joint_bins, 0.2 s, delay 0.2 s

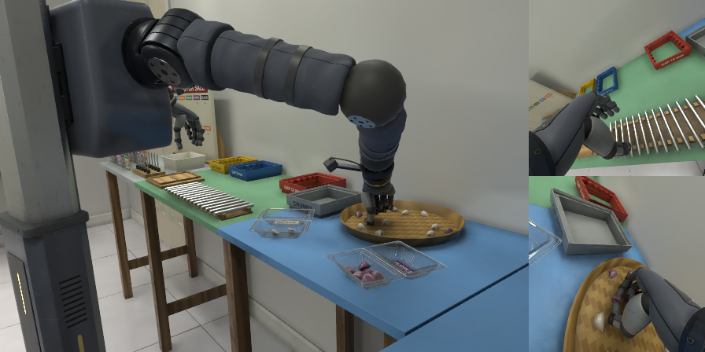R joints 44 71 -73 97 67 -28 6, 504 -357 0, 0 0 -100, 91 42 0, 3, tips 17 33 106, 19 57 106, 7 44 70, -10 40 61, -21 39 55. L joints 80 69 -88 142 45 -78 78, 420 220 185, 0 0 -100, -100 0 0, 60, tips 15 -10 124, 21 -84 125, 4 -84 125, -12 -85 122, -27 -87 109. Torso joints 698. Camera -387 -807 352, 73 65 -22, 66 -75 -5

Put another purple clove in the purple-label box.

126 145 133 148 115 123 155 0 128 128 128 128 127 127 128 128 126 128 129 128 128 129 127 128 128 128 128 128 128 128 158 128 128 128 128 128 128 128 128 128 128 128 128 128 128 128 128
